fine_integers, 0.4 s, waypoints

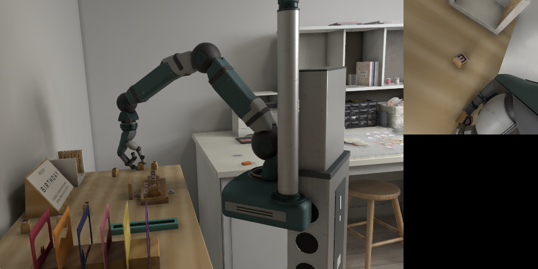R 550 74 843, -55 -24 -80, 73 33 -60, 11, tips 15 28 124, 16 63 125, 6 44 72. Base. Camera -362 1054 1204, 53 -83 -19, -85 -53 -4
54963,7410,84253,-14668,-22581,7532,1058,1509,2758,12377,1565,6280,12489,638,4351,7207,0,0,0

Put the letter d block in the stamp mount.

54967,7428,84747,-14558,-22663,7522,0,1617,3812,12183,1667,5416,12282,640,4353,6827,-37,0,-5
